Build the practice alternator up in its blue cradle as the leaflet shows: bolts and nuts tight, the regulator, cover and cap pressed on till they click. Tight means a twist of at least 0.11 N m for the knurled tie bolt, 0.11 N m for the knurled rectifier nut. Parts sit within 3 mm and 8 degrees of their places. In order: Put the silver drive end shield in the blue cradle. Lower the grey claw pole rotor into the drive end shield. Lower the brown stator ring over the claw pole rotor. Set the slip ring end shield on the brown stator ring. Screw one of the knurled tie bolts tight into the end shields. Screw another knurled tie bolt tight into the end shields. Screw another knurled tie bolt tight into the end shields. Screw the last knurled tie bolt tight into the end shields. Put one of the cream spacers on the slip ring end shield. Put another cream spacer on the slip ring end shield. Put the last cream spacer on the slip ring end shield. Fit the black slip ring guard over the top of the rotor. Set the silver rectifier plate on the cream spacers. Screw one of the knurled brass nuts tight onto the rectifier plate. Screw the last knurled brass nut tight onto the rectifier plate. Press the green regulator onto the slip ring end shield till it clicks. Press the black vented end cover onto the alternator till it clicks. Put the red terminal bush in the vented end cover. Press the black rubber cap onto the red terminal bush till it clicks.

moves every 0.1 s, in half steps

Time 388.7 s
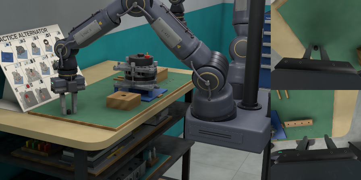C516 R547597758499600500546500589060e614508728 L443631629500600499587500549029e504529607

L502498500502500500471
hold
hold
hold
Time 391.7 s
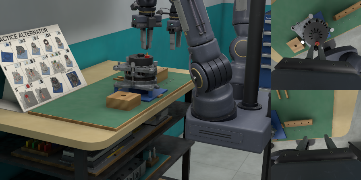C516 R547597758499600500546500589060e614508728 L513585690499600500587501549014e536509616

L511514505
hold
hold
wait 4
L500500496
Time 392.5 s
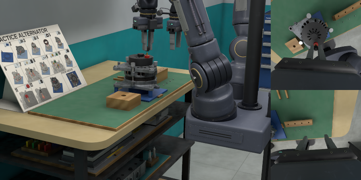C516 R547597758499600500546500589060e614508728 L514586690500600500587500549014e536509617

hold
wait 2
L502500500
L502504500
L502506498
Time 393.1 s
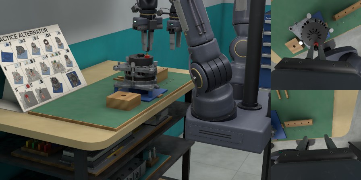C516 R547597758499600500546500589060e614508728 L514587690500600500587500549014e536509617

L502506498
L500504498
L500504498
L502504498
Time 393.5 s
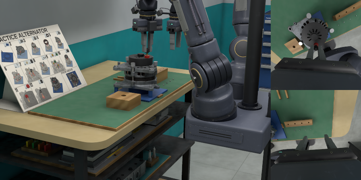C516 R547597758499600500546500589060e614508728 L513588690500600500587500549014e535509618

L502504498
L502498498
hold
hold
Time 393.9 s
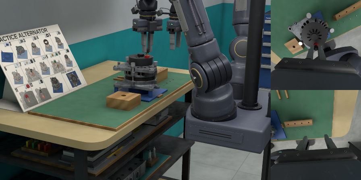C516 R547597758499600500546500589060e614508728 L513588690500600500587500549014e536509618

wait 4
L502500496
L502502496
L502502498
L502502500
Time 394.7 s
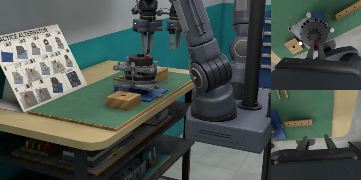C516 R547597758499600500546500589060e614508728 L514588690500600500587500549014e536509617

L502502502
L500502502
L500502500
L500502500
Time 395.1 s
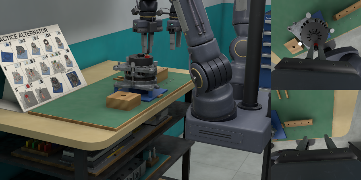C516 R547597758499600500546500589060e614508728 L514589690500600500587500549014e535509618

L498502498
hold
L500500496
L502500496
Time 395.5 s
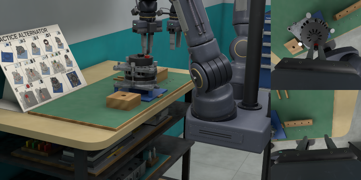C516 R547597758499600500546500589060e614508728 L513589690500600500587500549014e535509618

hold
L504502498
hold
L502502500
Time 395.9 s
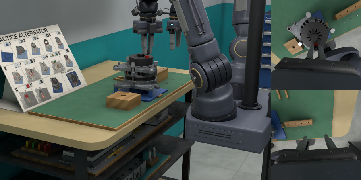C516 R547597758499600500546500589060e614508728 L514590690500600500587500549014e535509618

hold
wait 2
L502502498
L502508498
L502510498
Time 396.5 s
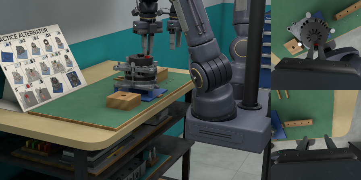C516 R547597758499600500546500589060e614508728 L514590690499600500587500549014e535509618

L502498498
hold
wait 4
L502496500500500500515
L502496500500500500508
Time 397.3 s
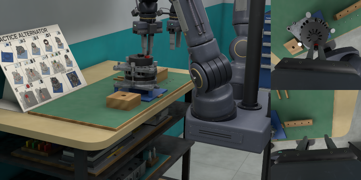C516 R547597758499600500546500589060e614508728 L513590690500600500587500549014e535509618

hold
L502498498
L502492496
L499470494
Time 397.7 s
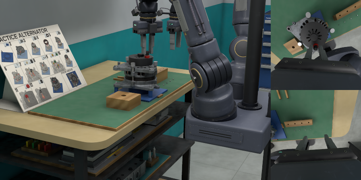C516 R547597758499600500546500589060e614508728 L514589690500600500587500549022e535509618

L494456485500496500538
L478468454500488500500
L461486424500480500500
L451504407500476500500
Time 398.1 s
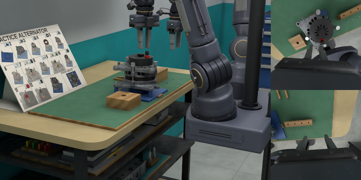C516 R547597758499600500546500589060e614508728 L509583681500600500583500556029e538508610

L453514407500476500500
L450522405500474500500
L453524409500476500500
L453526407498476500500
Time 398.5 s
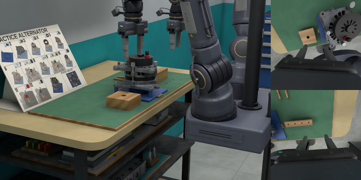C516 R547597758499600500546500589060e614508728 L498587661500600500571500570060e541508599

L453526407498474500500
L453526409500476500500
L453526411500476502500
L458524414498478502500
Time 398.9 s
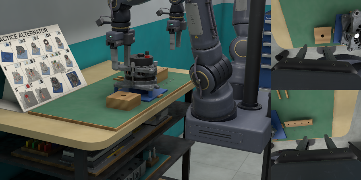C516 R547597758499600500546500589060e614508728 L488593642500600500557500582060e543508593

L463520426498480500500
L471516443500484500500
L482510464500490500500
L492502483
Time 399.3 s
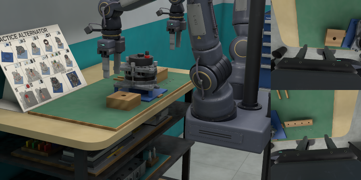C516 R547597758499600500546500589060e614508728 L481597629500600500547500588060e543509591

hold
hold
hold
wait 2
L504500502
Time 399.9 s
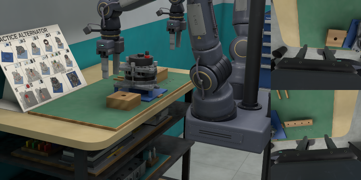C516 R547597758499600500546500589060e614508728 L481597629500600500547500589060e543509592

hold
hold
hold
hold
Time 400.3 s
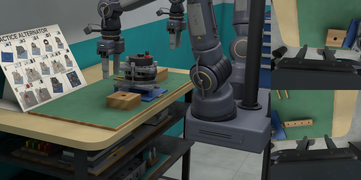C516 R547597758499600500546500589060e614508728 L481597629500600500547500589060e543509592

hold
hold
hold
hold
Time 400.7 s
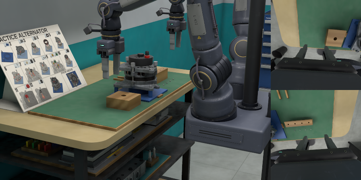C516 R547597758499600500546500589060e614508728 L481597629500600500547500589060e543509592

hold
hold
hold
hold
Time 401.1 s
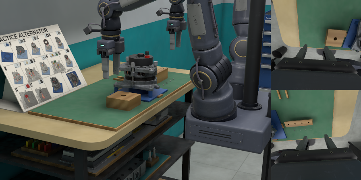C516 R547597758499600500546500589060e614508728 L481597629500600500547500589060e543509592

done
